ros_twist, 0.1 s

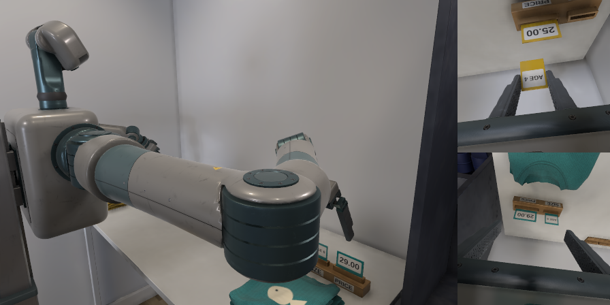R 537 -490 220, 53 0 -85, 0 100 0, 128. L 671 556 169, 70 0 -71, 0 100 0, 49. Base. Camera -114 -859 582, 64 73 -22, 75 -66 -2

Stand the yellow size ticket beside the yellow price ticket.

right_twist: {linear: {x: 0.000, y: 0.003, z: 0.001}, angular: {x: 0.00, y: 0.00, z: 0.00}}
right_gripper: {position: 0.128}
left_twist: {linear: {x: -0.033, y: 0.158, z: -0.012}, angular: {x: 0.00, y: 0.00, z: 0.00}}
left_gripper: {position: 0.046}
cmd_vel: {linear: {x: 0.000, y: 0.000}, angular: {z: 0.00}}
